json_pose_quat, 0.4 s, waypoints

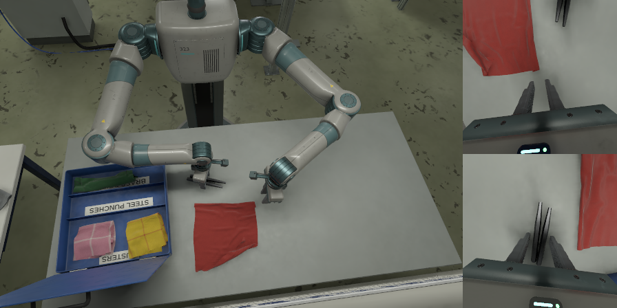R 521 -25 893, 0 0 -100, 95 -32 0, 52. L 639 210 952, 0 -8 -100, -100 5 -1, 29. Base. Camera 980 -5 2045, -45 8 -89, 11 99 4
{"right": {"position": [0.521, -0.025, 0.893], "rotation": [0.001, -0.814, -0.581, -0.001], "gripper": 0.052}, "left": {"position": [0.639, 0.210, 0.952], "rotation": [0.028, 0.688, -0.725, 0.030], "gripper": 0.029}, "base": [0.000, 0.000, 0.000]}

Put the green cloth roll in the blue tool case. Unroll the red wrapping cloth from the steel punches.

{"right": {"position": [0.521, -0.026, 0.892], "rotation": [0.001, -0.814, -0.581, 0.001], "gripper": 0.038}, "left": {"position": [0.639, 0.211, 0.952], "rotation": [0.028, 0.691, -0.722, 0.032]}}
